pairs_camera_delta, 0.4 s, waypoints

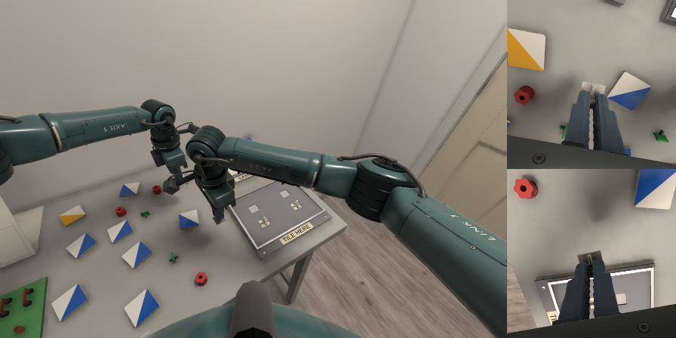R -89 111 547, -1 74 68, -57 -56 60, 6. L -222 28 647, 0 74 67, 56 55 -61, 6. Base. Head 0 42. Camera 570, 0 -74 -67

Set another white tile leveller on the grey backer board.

R: position x=+0 y=+0 z=+1 rotation rx=-0.1 ry=+0.0 rz=+0.1 grip=-6 | L: position x=+0 y=+0 z=+0 rotation rx=-0.1 ry=+0.3 rz=+0.2 grip=-6 | base forward=+76 left=-50 turn_left=-3.3 | head pan=-0.1 tilt=+0.0
